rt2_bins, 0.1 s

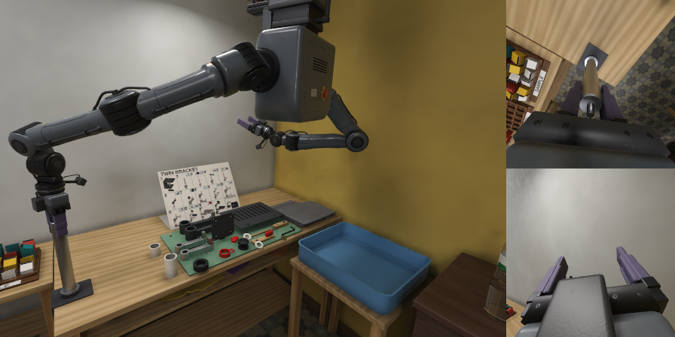R 376 -237 1286, 92 8 39, 6 -100 6, 94. L 470 613 995, 1 1 -100, -100 -1 -1, 34. Base. Camera -407 881 1394, 53 -81 -26, -83 -55 2

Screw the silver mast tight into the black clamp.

0 128 128 128 128 128 128 0 128 128 128 128 128 108 189 128 128 128
